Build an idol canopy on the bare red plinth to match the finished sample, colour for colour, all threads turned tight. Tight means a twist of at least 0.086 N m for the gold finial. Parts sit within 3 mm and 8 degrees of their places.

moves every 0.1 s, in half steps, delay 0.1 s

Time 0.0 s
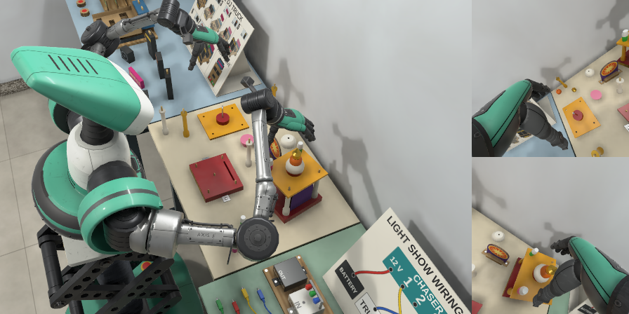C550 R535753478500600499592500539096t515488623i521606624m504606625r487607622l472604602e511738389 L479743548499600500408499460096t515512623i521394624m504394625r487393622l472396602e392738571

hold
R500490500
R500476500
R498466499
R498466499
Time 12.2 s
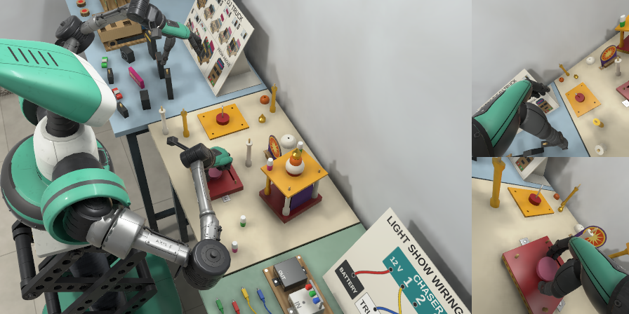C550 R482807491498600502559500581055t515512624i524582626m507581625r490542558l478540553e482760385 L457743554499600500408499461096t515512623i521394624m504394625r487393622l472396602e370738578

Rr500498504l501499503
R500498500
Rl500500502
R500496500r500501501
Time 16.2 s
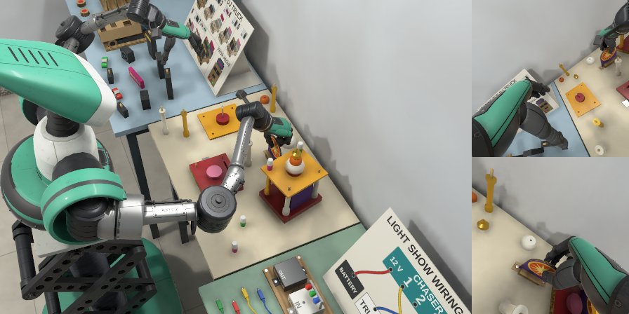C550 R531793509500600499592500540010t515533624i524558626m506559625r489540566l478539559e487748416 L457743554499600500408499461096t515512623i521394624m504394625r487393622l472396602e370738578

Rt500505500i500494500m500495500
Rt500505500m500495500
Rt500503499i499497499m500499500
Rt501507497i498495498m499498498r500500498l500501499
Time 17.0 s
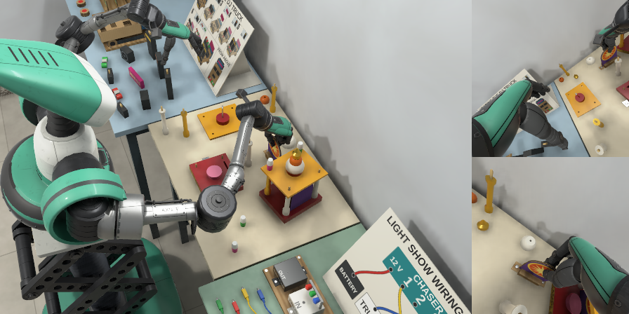C550 R531791510500600499592500540000t515536625i523550626m506552624r490540563l479540557e487748416 L457743554499600500408499461096t515512623i521394624m504394625r487393622l472396602e370738578

R496406499493500495500
R491398495492500493500t503512496i500498499m499496498r500500497l500500498
R483398488489500494500r500500497l500501498
R467416467489500494500
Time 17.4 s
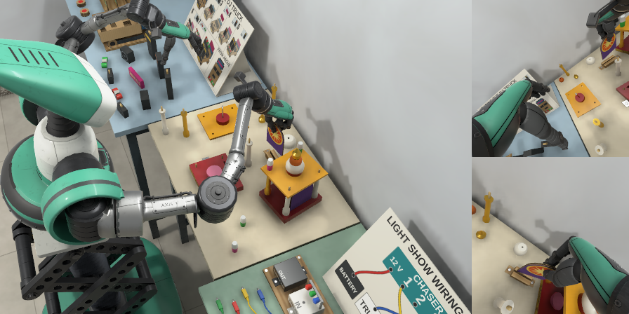C550 R531773509503600495592499540000t514536625i523549625m507553625r491540560l479540555e488739418 L457743554499600500408499461096t515512623i521394624m504394625r487393622l472396602e370739578

R448440450489498494500r499501498l500501498e506480464
R430474441489500494500e507498458
R414502448489500494500
R402518476487500493500t503512497r500501499l500501498
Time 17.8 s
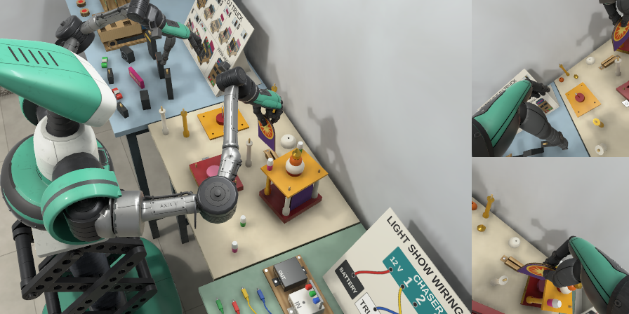C550 R520759499508599488592497540000t514536625i524549625m506553625r490541558l478541552e489734412 L457743554499600500408499461096t515512623i521394624m504394625r487393622l472396602e370738578

R397522508487500493500e498480525
R404538530489500494500e493458542
R420558535489500496500m500495498r500501499e490460552
R444576527489500496500e490486545
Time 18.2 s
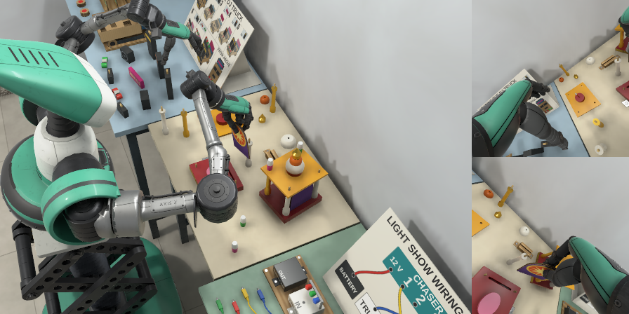C550 R499764498515597481591494541000t514536625i524549625m506553625r490541557l478542551e489730414 L457743554499600500408499461096t515512623i521394624m504394625r487393622l472396602e370738578

R469586516491500495500e494518536
R485576507495498496500e496530522
R493558502496498499500
R498530499498500499500
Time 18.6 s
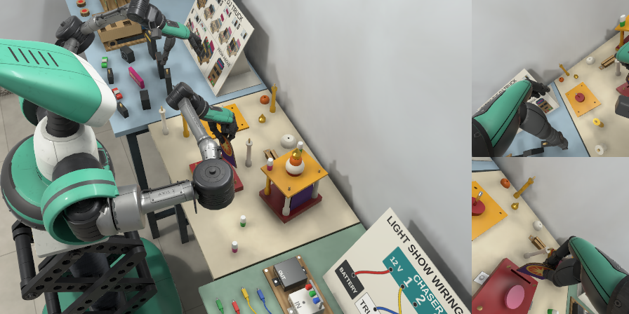C550 R491781502519595475591493542000t514536625i524549625m507553625r490542556l478542551e487731422 L457743554499600500408499461096t515512623i521394624m504394625r487393622l472396602e370739578

hold
hold
Rt504512496i500499500m499495497r500501500
hold
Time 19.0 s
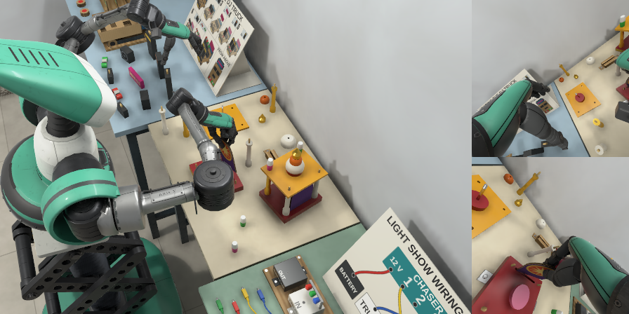C550 R491785502519595474591493542000t514536625i524549625m507553625r490542556l478542551e487733423 L457743554499600500408499461096t515512623i521394624m504394625r487393622l472396602e370739578

R506502500
R510502497
R508504496i498495498
hold
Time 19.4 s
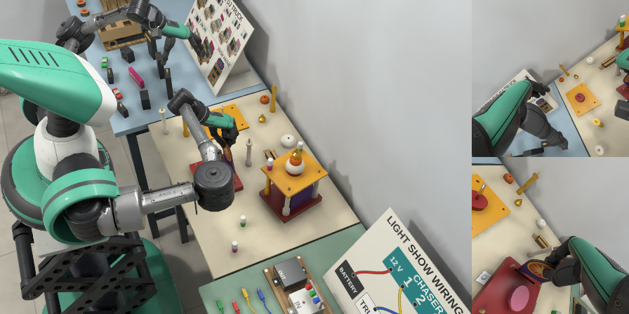C550 R492785502519595474591494542000t516538625i525552626m506552625r490543556l478542551e487733422 L457743554499600500408499461096t515512623i521394624m504394625r487393622l472396602e370739578

R500504500
R500504500
R500506500
R500506500
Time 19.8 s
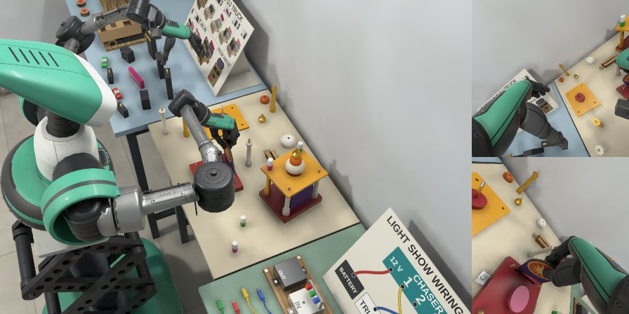C550 R492786502519595474591494542000t516538625i524553626m506552625r490543556l478542551e487734422 L457743554499600500408499461096t515512623i521394624m504394625r487393622l472396602e370739578

hold
hold
R500500500
R498496499
R492496497
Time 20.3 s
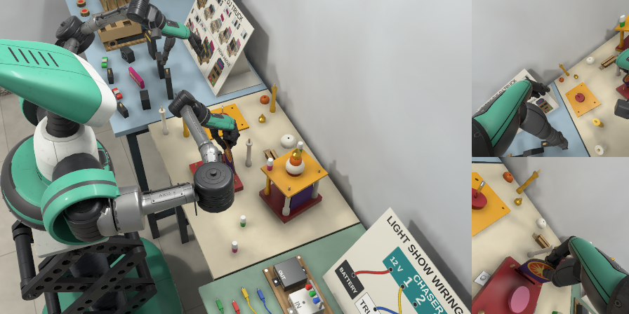C550 R492787502519595474591493542000t516538625i524552626m506552624r490543556l478542551e487734422 L457743554499600500408499461096t515512623i521394624m504394625r487393622l472396602e370739578

R489496494t501511497m500496498
R491498495
R496502499
R500506500
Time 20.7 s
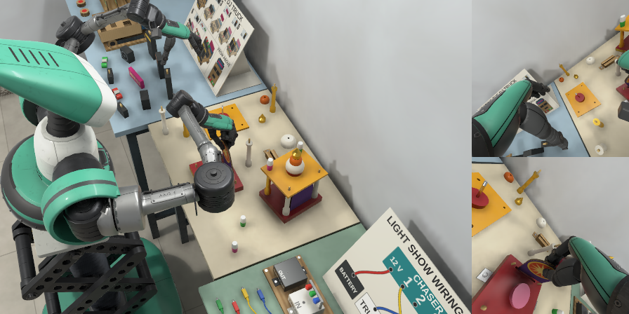C550 R491786501519595474591493542000t516538625i524552626m507552625r490543556l478542551e487733422 L457743554499600500408499461096t515512623i521394624m504394625r487393622l472396602e370739578

R500508500
hold
hold
hold
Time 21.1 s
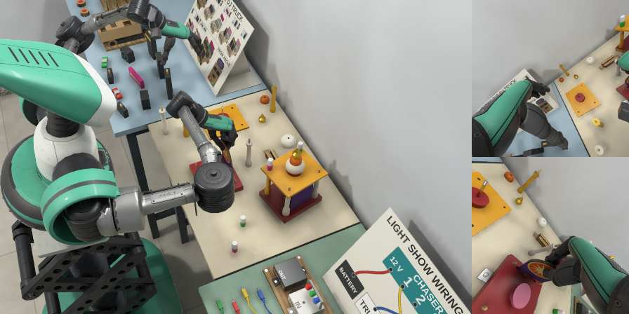C550 R491787501519595474591493542000t515538625i524552626m507553625r490543556l478542551e487734422 L457743554499600500408499461096t515512623i521394624m504394625r487393622l472396602e370739578

R500500500
R500496500
R502496501
hold
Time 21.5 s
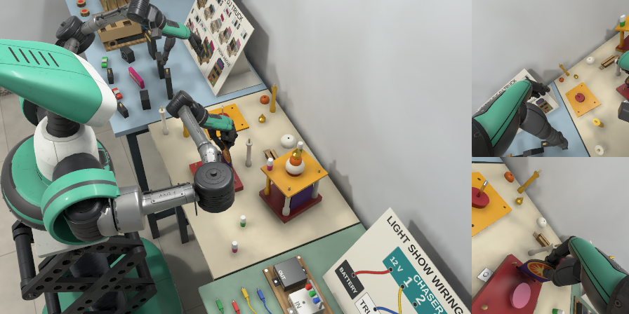C550 R491787501519595474591493542000t515538625i524552626m507553625r490543556l478542551e487734422 L457743554499600500408499461096t515512623i521394624m504394625r487393622l472396602e370739578

R500500500
R500502500
R500506500
R500508500
